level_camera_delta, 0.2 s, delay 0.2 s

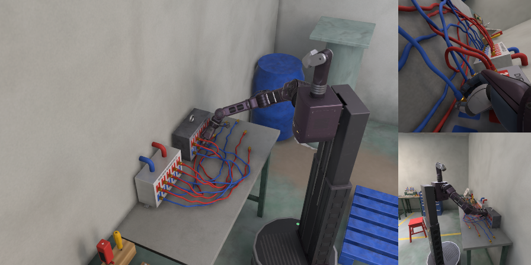R -4 1459 1740, -34 92 17, -43 1 -90, 12, tips 13 25 105, 20 48 106, 6 50 105, -9 36 47, -18 35 42. Base. Camera 1508, -2 62 78, 100 3 0

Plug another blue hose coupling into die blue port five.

R497499505507499514488t507547466i494471483m498477485r500499501l500500501 B500500500
